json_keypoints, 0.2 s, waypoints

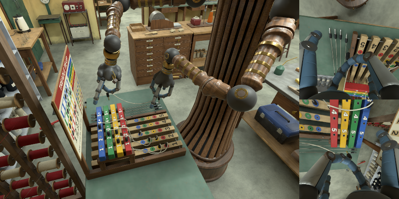R 735 -284 266, 18 -13 -97, 42 -88 20, 0, tips 0 -7 165, 116 0 177, 0 7 165, -116 0 177. L 463 -149 169, 18 -14 -97, -42 88 -21, 0, tips 0 7 164, 116 0 177, 0 -8 164, -121 0 175. Base. Camera 1078 470 853, -51 -58 -63, -75 66 -1
{"right": {"points": [713.2, -267.9, 383.1, 730.9, -274.8, 264.2, 739.4, -292.4, 268.2], "thumb": [0.0, -6.9, 165.0], "index": [115.6, 0.0, 177.0], "middle": [-0.5, 7.5, 164.6], "ring": [-116.1, 0.0, 176.7]}, "left": {"points": [441.3, -132.6, 285.3, 459.2, -140.4, 166.5, 467.6, -158.1, 170.6], "thumb": [0.0, 7.0, 164.3], "index": [115.8, 0.0, 176.9], "middle": [0.0, -7.6, 163.9], "ring": [-121.2, -0.2, 175.3]}, "base": [0.0, 0.0, 0.000]}

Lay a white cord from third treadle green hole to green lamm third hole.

{"right": {"points": [735.4, -224.1, 386.7, 755.5, -233.6, 268.4, 766.0, -249.9, 273.1], "thumb": [0.0, 8.5, 151.6], "index": [116.3, 0.0, 177.0], "middle": [0.0, -14.3, 146.3], "ring": [-115.7, 0.0, 176.9]}, "left": {"points": [466.8, -89.9, 285.9, 487.1, -99.2, 167.6, 497.5, -115.6, 172.3], "thumb": [0.0, -8.0, 150.9], "index": [115.6, 0.0, 177.0], "middle": [-0.3, 13.2, 145.3], "ring": [-121.3, -0.2, 175.2]}}
